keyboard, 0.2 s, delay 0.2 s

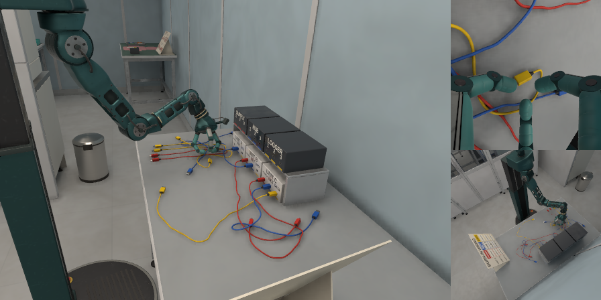R -48 557 1152, 17 81 -56, -71 -30 -64, 29, tips 0 -22 136, 19 11 136, -20 12 137. Base. Camera 596, 1 42 91, 100 -3 0

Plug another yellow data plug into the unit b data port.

> a11 r22 i6 q7 j2 x1
